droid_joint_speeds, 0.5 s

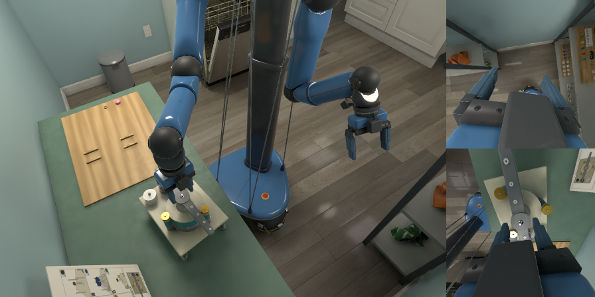R joints -26 53 50 0 -103 -43, 647 62 217, 0 0 -100, 93 -36 0, 50. L joints 58 -9 145 0 -109 -18, 255 497 237, 24 40 -88, 66 -73 -15, 94. Torso joints 809. Base. Camera 936 401 930, -53 -34 -78, -50 87 -4

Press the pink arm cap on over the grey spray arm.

[0.21, -0.64, 1.23, 0.00, -0.33, 0.18, 0.50, 0.00, 0.00, 0.00, 0.00, 0.00, 0.00, 0.00, 0.000, 0.000, 0.000, 0.000]
